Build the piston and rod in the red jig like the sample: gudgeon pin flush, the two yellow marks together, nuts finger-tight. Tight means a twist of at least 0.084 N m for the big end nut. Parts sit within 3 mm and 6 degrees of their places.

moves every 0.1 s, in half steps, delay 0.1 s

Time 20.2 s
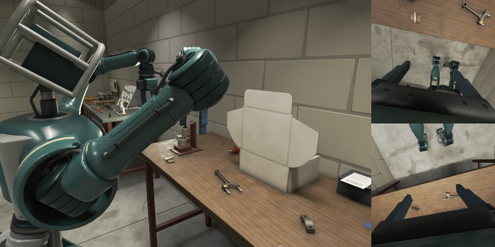C515 R502549425501600501452500588110e503507350 L459546494500600500549499413110e387506510

hold
B501501502
B504505507
B508510514
B511515520
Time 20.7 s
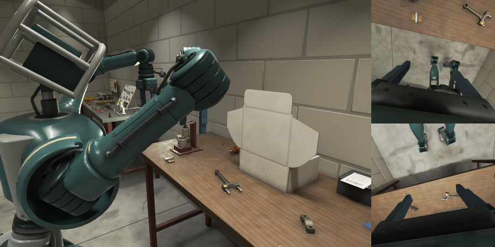C515 R502549427501600501451499587110e504507352 L458546496500600500550500414110e386506511

B515520526
B518525532
B521528538
B523531542
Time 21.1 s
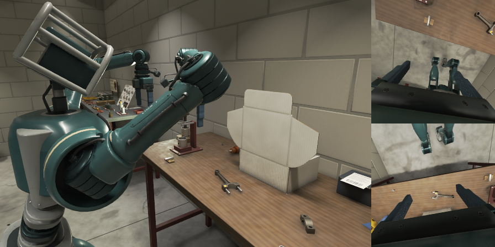C515 R500549448500600501443499582110e508507371 L450546512500600500558500418110e378506519

B524533545
B525536547
B526537549
B527538551
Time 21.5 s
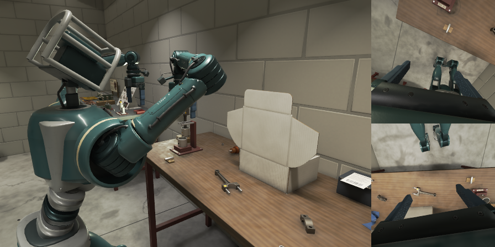C515 R493549479500600501432500573110e512507403 L434546536500600500569500427110e363506533

B527538551
B527537549
B525535546
B523532543
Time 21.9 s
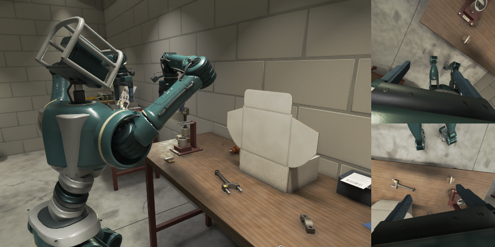C515 R480549513500600501422500562110e510507440 L413546560500600500579499439110e344506545

B521529540
B520526536
B517523531
B513518524
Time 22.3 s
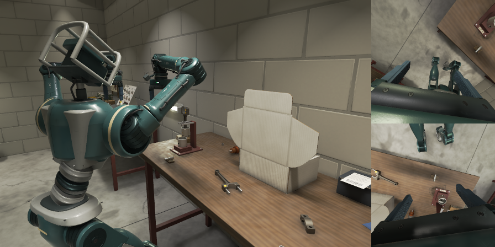C515 R467549537500600501415500552110e505507469 L395546576501600500586499449110e327506553

B510513518
B507508512
B503504505
hold
